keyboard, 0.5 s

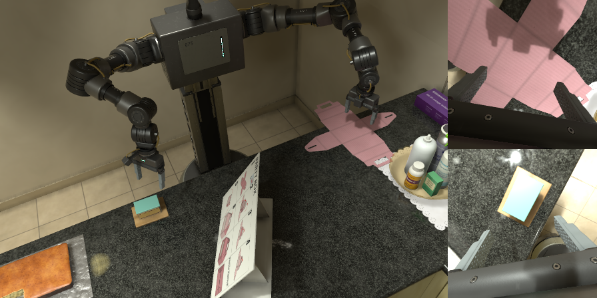R -383 1075 895, -11 97 -22, -87 1 50, 97. L 458 1124 1215, 0 100 1, 71 1 -70, 107. Camera 1217, -7 72 69, 99 10 0

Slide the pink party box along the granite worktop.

R> a18 f10 s20 k5 q40 L> d75 f23 w40 e19
